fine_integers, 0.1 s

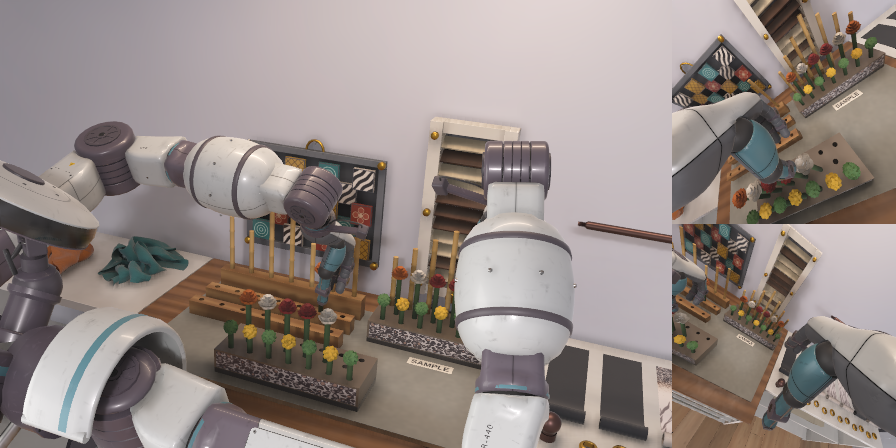R 487 -628 370, 0 0 -100, 100 0 0, 119, tips 21 -14 152, 30 130 154, 6 130 155. L 616 -306 220, -5 9 -99, -100 0 5, 44, tips 21 -26 153, 33 -90 154, 9 -91 155. Base. Camera -539 -725 860, 87 31 -38, 36 -93 5
48726,-62755,37031,22212,22214,15,11900,2128,-1356,15192,2995,12958,15361,573,13026,15451,61632,-30632,21955,-22010,22024,1570,4434,2123,-2566,15319,3328,-9018,15418,922,-9062,15489,0,0,0

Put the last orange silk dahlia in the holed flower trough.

48805,-62708,37014,22215,22218,-2,11900,2125,-1353,15192,2996,12954,15362,572,13022,15453,66597,-28313,22790,-22248,21894,1212,4434,2106,-2525,15320,3297,-9003,15339,933,-9127,15481,5,11,-1
